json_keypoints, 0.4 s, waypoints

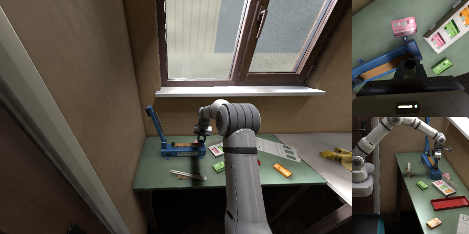R 653 81 123, -1 0 -100, -16 -99 1, 27. Camera 13 164 688, 85 13 -51, 15 -99 0
{"arm": {"points": [653.2, 81.6, 242.7, 656.4, 104.0, 122.6, 648.7, 57.9, 122.8]}}

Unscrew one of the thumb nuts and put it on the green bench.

{"arm": {"points": [602.8, 36.4, 245.9, 618.3, 51.1, 125.8, 586.2, 21.6, 126.0]}}
